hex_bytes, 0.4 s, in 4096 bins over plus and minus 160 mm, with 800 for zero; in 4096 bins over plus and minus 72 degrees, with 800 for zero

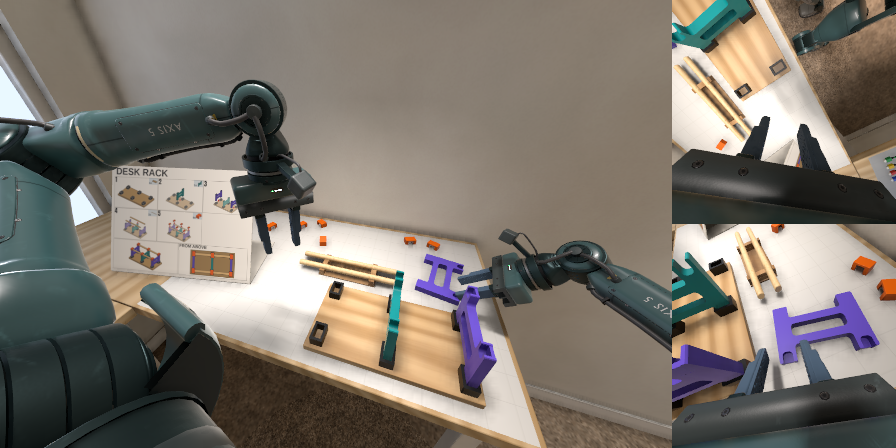R 302 411 368, -63 69 35, 49 0 87, 44. L -95 236 316, 0 100 0, -89 0 -46, 39. Base. Head 33 32. Camera 463, 0 53 85, 100 0 0

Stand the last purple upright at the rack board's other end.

70F8079348097F07FCA75800800800800800800A4F800800800800800
